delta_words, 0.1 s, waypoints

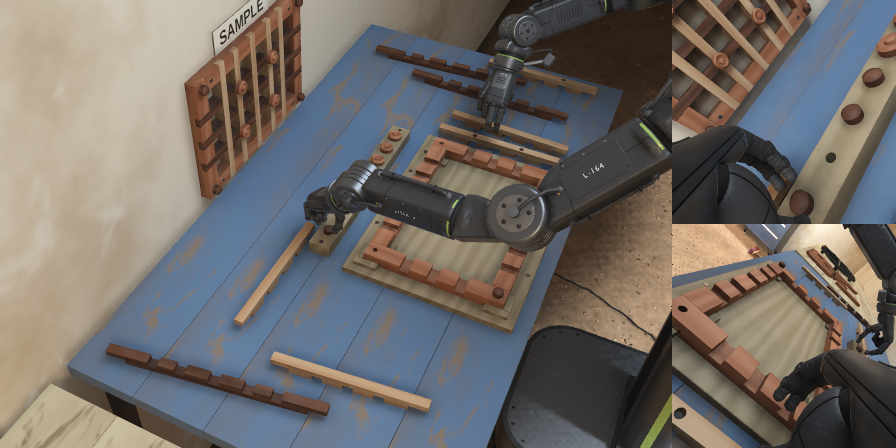R 368 1015 1335, 0 100 0, -46 0 -89, 39, tips 12 14 105, 20 65 105, 5 65 105, -8 34 56, -18 33 50. L -1 1054 1054, 0 100 0, 66 0 -75, 28, tips 13 -19 104, 20 -60 106, 6 -60 106, -9 -34 55, -18 -33 50. Base. Camera 1102, 1 71 71, 100 -1 0

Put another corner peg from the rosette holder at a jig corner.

R right 0 open 1t500500500i500500500m500500500r500500500l500500500 L down 10 tipaway 0 open 1t500500500i500500500m500499499l501500500 B500500500
